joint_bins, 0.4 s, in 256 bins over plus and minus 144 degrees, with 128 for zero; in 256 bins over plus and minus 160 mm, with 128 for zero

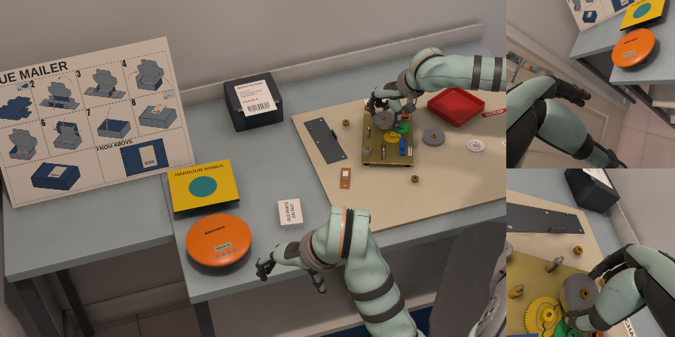R joints -6 55 0 104 53 -66 52, 401 -481 56, 1 0 -100, 95 -30 1, 30, tips 13 10 104, 13 68 105, 5 37 56. L joints 19 -6 -19 131 43 -146 73, 392 102 194, 0 0 -100, -100 0 0, 81, tips 13 10 103, 18 -89 104, 3 -89 105. Torso joints 329. Base. Camera 83 775 1222, 33 -62 -71, -92 -39 -8

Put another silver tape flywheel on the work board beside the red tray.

128 129 129 129 129 127 129 50 128 128 128 128 128 128 128 129 125 128 128 128 128 128 128 128 255 128 128 128 128 128 128 128 128 128 128 128 128 128
